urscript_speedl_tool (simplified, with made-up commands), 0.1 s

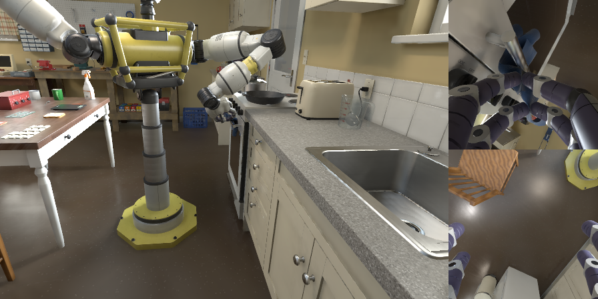R -867 -92 757, 0 100 0, 79 0 61, 202, tips 29 -117 235, 29 116 235, -29 116 235, -29 -116 235. L 34 417 1656, 36 48 80, -87 47 12, 0, tips 29 9 234, 29 -15 235, -29 0 230, -29 25 232. Camera 1246, 1 38 93, 100 -3 0

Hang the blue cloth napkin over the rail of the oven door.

right: speedl(in_tool([0.000, 0.000, 0.000, 0.00, 0.00, 0.00]), a=5)
right: rq_move(0)
right: set_thumb([0.000, 0.000, 0.000])
right: set_index([0.000, 0.000, 0.000])
right: set_middle([0.000, 0.000, 0.000])
right: set_ring([0.000, 0.000, 0.000])
left: speedl(in_tool([0.000, 0.000, 0.000, 0.00, 0.00, 0.00]), a=5)
left: rq_move(255)
left: set_thumb([0.000, 0.000, 0.000])
left: set_index([0.000, 0.000, 0.000])
left: set_middle([0.000, 0.000, 0.000])
left: set_ring([0.000, 0.000, 0.000])
